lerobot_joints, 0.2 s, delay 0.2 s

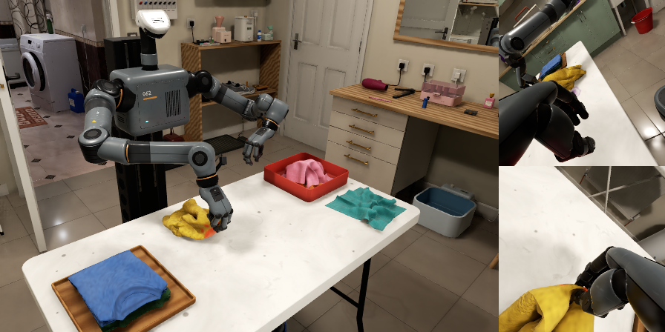R joints 60 45 -56 83 58 -77 46, 678 -167 73, -28 0 -96, 96 1 -28, 0, tips 17 44 121, 24 58 125, 6 56 124, -14 43 56. L joints 18 55 -9 121 95 -84 -41, 472 186 113, 0 -9 -100, -8 99 -9, 29, tips 17 -24 124, 26 -70 125, 6 -70 125, -13 -40 67. Torso joints 538. Base. Camera 1432 -777 735, -64 63 -43, 69 72 4
{"right_j1.pos": 60.2, "right_j2.pos": 44.8, "right_j3.pos": -55.7, "right_j4.pos": 82.6, "right_j5.pos": 58.1, "right_j6.pos": -77.0, "right_j7.pos": 46.1, "right_grip.pos": 0, "right_thumb_x.pos": 17.0, "right_thumb_y.pos": 43.6, "right_thumb_z.pos": 121.3, "right_index_x.pos": 24.5, "right_index_y.pos": 57.8, "right_index_z.pos": 124.8, "right_middle_x.pos": 5.6, "right_middle_y.pos": 55.7, "right_middle_z.pos": 123.6, "right_ring_x.pos": -13.6, "right_ring_y.pos": 43.3, "right_ring_z.pos": 56.2, "left_j1.pos": 17.7, "left_j2.pos": 55.4, "left_j3.pos": -8.8, "left_j4.pos": 121.4, "left_j5.pos": 95.2, "left_j6.pos": -83.8, "left_j7.pos": -41.0, "left_grip.pos": 31, "left_thumb_x.pos": 16.6, "left_thumb_y.pos": -23.9, "left_thumb_z.pos": 123.6, "left_index_x.pos": 25.6, "left_index_y.pos": -69.8, "left_index_z.pos": 124.7, "left_middle_x.pos": 5.6, "left_middle_y.pos": -70.0, "left_middle_z.pos": 124.7, "left_ring_x.pos": -13.1, "left_ring_y.pos": -40.3, "left_ring_z.pos": 66.7, "t1.pos": 538.0, "forward.pos": 0.0, "left.pos": 0.0, "turn_left.pos": 0.0}

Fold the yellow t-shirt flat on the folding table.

{"right_j1.pos": 63.5, "right_j2.pos": 37.7, "right_j3.pos": -58.1, "right_j4.pos": 67.7, "right_j5.pos": 58.5, "right_j6.pos": -71.9, "right_j7.pos": 40.5, "right_grip.pos": 0, "right_thumb_x.pos": 19.6, "right_thumb_y.pos": 61.9, "right_thumb_z.pos": 113.0, "right_index_x.pos": 23.6, "right_index_y.pos": 44.7, "right_index_z.pos": 119.7, "right_middle_x.pos": 5.6, "right_middle_y.pos": 45.6, "right_middle_z.pos": 118.5, "right_ring_x.pos": -13.4, "right_ring_y.pos": 42.8, "right_ring_z.pos": 56.5, "left_j1.pos": 17.7, "left_j2.pos": 55.4, "left_j3.pos": -8.8, "left_j4.pos": 121.4, "left_j5.pos": 95.3, "left_j6.pos": -83.8, "left_j7.pos": -41.0, "left_grip.pos": 31, "left_thumb_x.pos": 16.7, "left_thumb_y.pos": -24.4, "left_thumb_z.pos": 123.6, "left_index_x.pos": 25.4, "left_index_y.pos": -69.9, "left_index_z.pos": 124.6, "left_middle_x.pos": 5.6, "left_middle_y.pos": -70.0, "left_middle_z.pos": 124.7, "left_ring_x.pos": -13.3, "left_ring_y.pos": -40.2, "left_ring_z.pos": 66.4, "t1.pos": 538.1, "forward.pos": -0.1, "left.pos": 0.0, "turn_left.pos": 0.0}
